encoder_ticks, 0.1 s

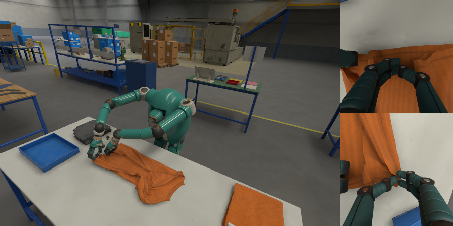R joints 79 46 -70 76 67 -66 44, 631 -176 51, 35 5 -93, 93 10 36, 0, tips 0 -6 141, 12 8 144, -12 11 145. L joints 88 13 -82 64 79 -50 67, 522 -169 19, 19 -41 -89, -98 1 -21, 0, tips 0 -1 142, 12 0 144, -12 1 144. Torso joints 471. Base. Camera 1054 790 909, -73 -52 -45, -60 80 5
2949,2575,1249,2917,2813,1302,2547,0,0,-6,141,12,8,144,-12,11,145,3054,2195,1119,2771,2942,1479,2809,0,0,-1,142,12,0,144,-12,1,144,471,0,0,2048

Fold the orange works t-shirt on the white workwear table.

2951,2569,1249,2906,2804,1309,2545,0,0,14,129,12,-8,136,-12,-8,136,3052,2192,1118,2767,2942,1481,2806,0,0,-22,127,12,18,134,-12,18,133,471,0,0,2048
